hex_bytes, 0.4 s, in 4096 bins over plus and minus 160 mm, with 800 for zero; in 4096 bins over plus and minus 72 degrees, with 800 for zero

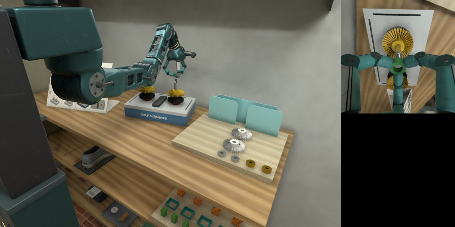R 27 333 1085, 0 100 0, -74 0 -67, 22, tips 0 -20 135, 17 10 136, -17 10 136. Base. Camera 1366, 0 45 89, 100 0 0

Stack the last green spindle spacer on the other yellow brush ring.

8147EF8428058007FFF278008008008008008008008007FF800800800
